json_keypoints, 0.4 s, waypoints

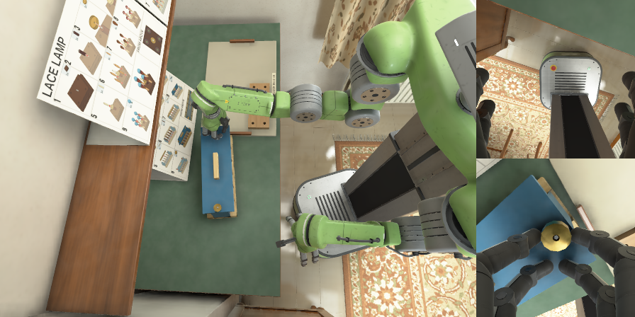R 537 -351 154, 0 0 -100, -75 -66 0, 27, tips 18 -21 146, 18 22 147, -18 10 146, -18 -10 146. L 374 120 178, 1 0 -100, 0 -100 0, 126, tips 18 74 147, 18 -74 147, -18 -74 147, -18 74 147. Base. Camera 514 168 1213, -2 -34 -94, -96 27 -8
{"right": {"points": [537.5, -351.9, 273.5, 555.1, -335.9, 153.6, 519.8, -367.0, 153.5], "thumb": [18.4, -20.7, 146.2], "index": [18.4, 22.3, 146.7], "middle": [-18.4, 10.4, 146.4], "ring": [-18.4, -10.4, 146.4]}, "left": {"points": [373.0, 120.1, 298.5, 373.8, 46.7, 178.7, 373.9, 192.8, 178.2], "thumb": [18.4, 74.0, 146.6], "index": [18.4, -74.1, 146.5], "middle": [-18.4, -74.1, 146.5], "ring": [-18.4, 74.1, 146.5]}, "base": [0.0, 0.0, 0.000]}

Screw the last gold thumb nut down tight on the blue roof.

{"right": {"points": [537.5, -351.9, 273.6, 550.9, -339.7, 153.6, 524.1, -363.2, 153.5], "thumb": [18.4, -14.3, 144.2], "index": [18.4, 11.8, 143.2], "middle": [-18.4, -1.2, 142.2], "ring": [-18.4, 1.1, 142.2]}, "left": {"points": [373.0, 120.2, 298.4, 373.8, 46.6, 178.8, 373.8, 192.7, 178.1]}}
